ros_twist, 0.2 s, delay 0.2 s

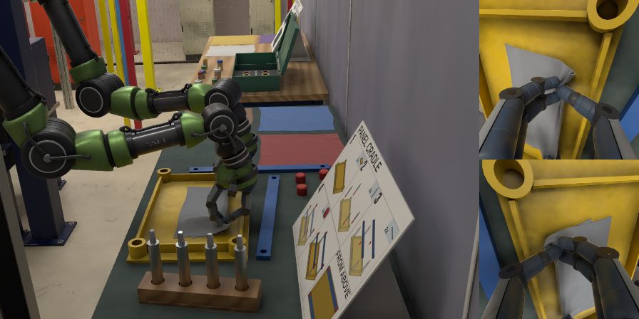R 540 -90 45, -32 -1 -95, -95 -3 32, 0, tips 0 -5 142, 12 7 144, -12 6 144. L 535 97 45, -31 -1 -95, 95 2 -31, 0, tips 0 6 142, 12 -8 144, -12 -4 144. Base. Camera 667 -1168 668, -7 91 -40, 100 6 -4

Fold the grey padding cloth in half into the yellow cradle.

right_twist: {linear: {x: -0.013, y: 0.003, z: 0.028}, angular: {x: 0.02, y: -0.07, z: 0.00}}
right_gripper: {position: 0.000}
right_thumb: {thumb_x: 0.000, thumb_y: 0.000, thumb_z: 0.000}
right_index: {index_x: 0.000, index_y: 0.000, index_z: 0.000}
right_middle: {middle_x: 0.000, middle_y: 0.000, middle_z: 0.000}
left_twist: {linear: {x: -0.017, y: 0.001, z: 0.027}, angular: {x: 0.01, y: -0.07, z: 0.04}}
left_gripper: {position: 0.000}
left_thumb: {thumb_x: 0.000, thumb_y: 0.000, thumb_z: 0.000}
left_index: {index_x: 0.000, index_y: 0.000, index_z: 0.000}
left_middle: {middle_x: 0.000, middle_y: 0.000, middle_z: 0.000}
cmd_vel: {linear: {x: 0.000, y: 0.000}, angular: {z: 0.00}}
